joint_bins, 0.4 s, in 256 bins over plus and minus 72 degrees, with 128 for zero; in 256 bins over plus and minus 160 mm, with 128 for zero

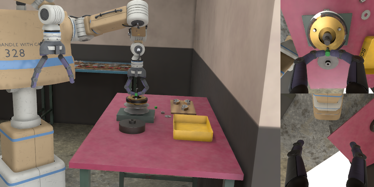R joints 127 -10 -98 98 -70 33 111, 284 7 280, 0 0 -100, 0 100 0, 126, tips 0 -74 146, 0 74 147. L joints 109 17 106 133 62 -1 -12, 154 508 132, 0 0 -100, 71 70 0, 9, tips 0 14 129, 0 -12 131. Torso joints 540. Base. Camera 1329 -482 513, -73 64 -23, 65 76 3

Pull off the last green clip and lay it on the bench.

128 128 128 128 128 128 128 255 128 128 128 128 128 128 129 127 126 129 128 130 127 0 128 128 128 128 127 129 128 128 128 128
